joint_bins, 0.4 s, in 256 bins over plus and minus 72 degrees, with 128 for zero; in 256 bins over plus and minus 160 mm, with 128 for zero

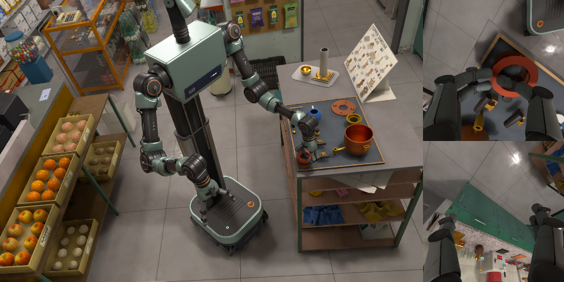R joints 14 28 110 29 -104 -81, 521 -351 1142, 29 0 -96, 0 100 0, 126, tips 0 -75 146, 12 74 147, -12 74 147. L joints 20 0 66 3 -81 -14, 536 229 911, 7 -5 -100, -97 24 -8, 6, tips 0 13 129, 12 -10 130, -12 -10 131. Torso joints 945. Base. Camera 1181 -715 2268, -60 38 -70, 68 71 -19

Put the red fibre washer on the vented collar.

128 128 128 128 128 128 255 128 128 128 128 128 128 128 128 128 129 128 124 126 130 128 0 128 128 128 128 128 128 128 128 128 128 128 128 128
